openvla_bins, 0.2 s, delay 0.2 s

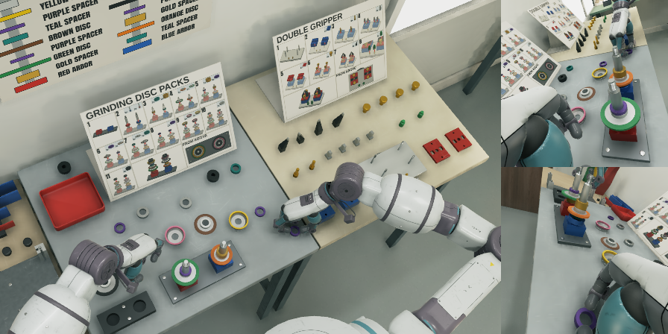R 129 189 1834, -11 62 77, -99 -5 -10, 12, tips 25 34 133, 26 80 135, 9 54 89. L -273 269 1628, 3 59 81, -49 72 -50, 26, tips 24 -26 133, 25 -90 136, 9 -55 91. Base. Camera 1676, 11 -48 -87

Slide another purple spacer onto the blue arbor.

114 124 104 128 129 126 0 128 127 128 128 129 128 128 128 126 96 135 137 131 129 128 54 128 128 128 128 128 128 128 128 128 128 128 128
